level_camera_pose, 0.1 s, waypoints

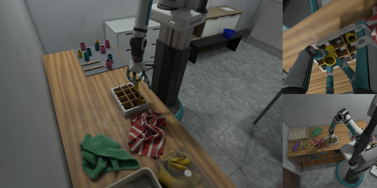R 0 625 785, -1 100 1, -80 0 -61, 26, tips 0 -20 145, 94 -31 144, 13 17 146, -13 17 146, -100 -33 140. Base. Camera 769, 3 68 73, 100 -5 0
R500656446499600501420500439026t500500500i500500500m500500500r500500500l500500500 B500500500

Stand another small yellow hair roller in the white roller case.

R503661439500600500420500439012t500511494m494491495r506491495l500500501
